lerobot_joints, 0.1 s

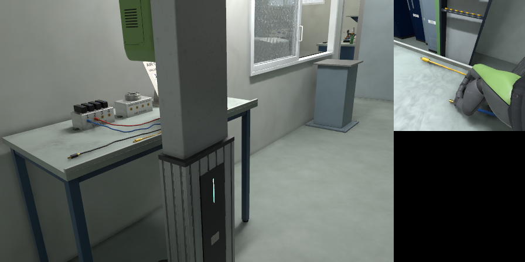R joints 21 32 50 -105 167, 343 -543 865, 1 -38 -92, -100 0 -2, 0, tips 21 42 105, 19 53 109, 7 43 74, -10 40 66. Torso joints 850. Base. Camera -737 754 1343, 60 -73 -32, -78 -63 -4
{"j1.pos": 20.5, "j2.pos": 31.7, "j3.pos": 50.1, "j4.pos": -104.7, "j5.pos": 167.4, "grip.pos": 0, "thumb_x.pos": 20.5, "thumb_y.pos": 42.2, "thumb_z.pos": 104.8, "index_x.pos": 18.7, "index_y.pos": 53.3, "index_z.pos": 108.9, "middle_x.pos": 6.6, "middle_y.pos": 43.2, "middle_z.pos": 74.3, "ring_x.pos": -9.8, "ring_y.pos": 40.2, "ring_z.pos": 66.1, "t1.pos": 850.3, "forward.pos": 0.0, "left.pos": 0.0, "turn_left.pos": 0.0}

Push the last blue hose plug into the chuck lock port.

{"j1.pos": 19.0, "j2.pos": 32.5, "j3.pos": 54.4, "j4.pos": -109.4, "j5.pos": 167.5, "grip.pos": 1, "thumb_x.pos": 17.5, "thumb_y.pos": 41.2, "thumb_z.pos": 104.7, "index_x.pos": 19.7, "index_y.pos": 49.3, "index_z.pos": 105.9, "middle_x.pos": 6.5, "middle_y.pos": 43.9, "middle_z.pos": 74.1, "ring_x.pos": -9.8, "ring_y.pos": 40.2, "ring_z.pos": 65.1, "t1.pos": 850.1, "forward.pos": 0.0, "left.pos": 0.0, "turn_left.pos": 0.0}
